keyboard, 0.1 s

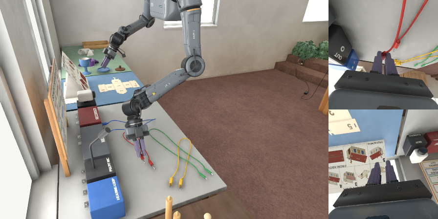R -410 462 1426, -51 82 -27, 46 -1 -89, 18. L -89 630 722, 22 84 -50, 92 0 40, 12. Base. Camera 699, 1 49 87, 100 -2 0

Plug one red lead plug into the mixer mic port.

L> a3 r4 w3 e6 x12
